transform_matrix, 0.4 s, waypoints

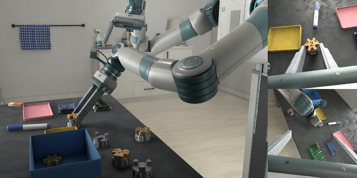R 561 -73 262, 37 66 -66, 92 -37 13, 128. L 733 130 41, 63 14 -76, 21 -98 0, 43. Camera 685 1033 345, -15 -96 -23, -99 16 0
right matrix: 0.158 0.917 0.365 0.561 0.652 -0.375 0.659 -0.073 0.742 0.134 -0.657 0.262; gripper: 0.128
left matrix: 0.747 0.214 0.629 0.733 0.163 -0.977 0.139 0.130 0.644 -0.001 -0.765 0.041; gripper: 0.043

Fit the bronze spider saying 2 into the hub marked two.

right matrix: 0.158 0.917 0.366 0.561 0.652 -0.375 0.659 -0.073 0.742 0.135 -0.657 0.262
left matrix: 0.746 0.211 0.631 0.733 0.157 -0.977 0.140 0.130 0.647 -0.005 -0.763 0.031; gripper: 0.037
